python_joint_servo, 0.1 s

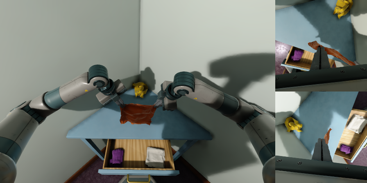R joints 49 36 -57 132 -126 98 -14, 507 -107 1052, 27 24 -93, -96 1 -28, 2. L joints 52 32 -57 126 -119 99 -69, 511 86 1051, 16 -24 -96, 54 -79 29, 2. Torso joints 874. Base. Head 0 49. Camera 134 0 1596, 66 0 -75, 0 -100 0
right.servo_j([0.854, 0.630, -0.991, 2.303, -2.193, 1.713, -0.246])
right.gripper.move(0.002)
left.servo_j([0.903, 0.567, -1.001, 2.194, -2.072, 1.736, -1.205])
left.gripper.move(0.002)
torso.move(0.874)
base.move(0.000, 0.000, 0.000)
head.move(0.000, 0.848)

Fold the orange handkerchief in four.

right.servo_j([0.847, 0.635, -0.987, 2.294, -2.186, 1.700, -0.253])
right.gripper.move(0.000)
left.servo_j([0.900, 0.569, -1.004, 2.190, -2.074, 1.729, -1.218])
left.gripper.move(0.000)
